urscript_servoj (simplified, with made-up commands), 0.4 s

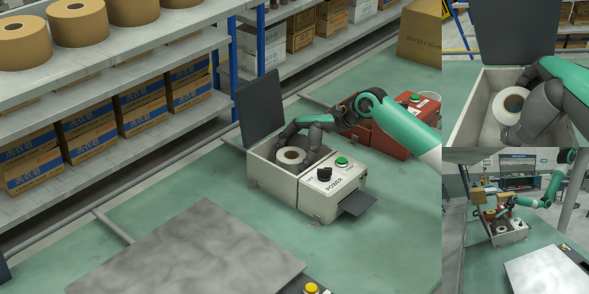R joints -3 17 93 18 -66 26, 749 147 13, 10 55 -83, 98 -20 -1, 76, tips 22 9 153, 31 106 155, 6 106 155. Camera -26 1101 913, 61 -55 -57, -69 -72 -5
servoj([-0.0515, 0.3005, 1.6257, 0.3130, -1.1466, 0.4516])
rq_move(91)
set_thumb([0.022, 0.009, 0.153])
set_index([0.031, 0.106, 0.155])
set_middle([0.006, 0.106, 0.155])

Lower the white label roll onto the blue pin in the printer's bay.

servoj([-0.0516, 0.3031, 1.6266, 0.3114, -1.1547, 0.4546])
set_thumb([0.021, 0.009, 0.153])
set_index([0.030, 0.107, 0.155])
set_middle([0.006, 0.107, 0.155])
